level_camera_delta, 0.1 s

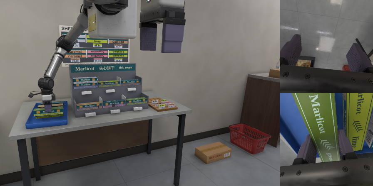R -602 444 1217, 0 100 -1, -35 1 94, 45. L 40 5 420, 0 100 0, -38 0 92, 94. Base. Camera 529, 1 25 97, 100 -3 0

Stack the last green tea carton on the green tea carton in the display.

R521453511500500500494 L500500500 B500500500
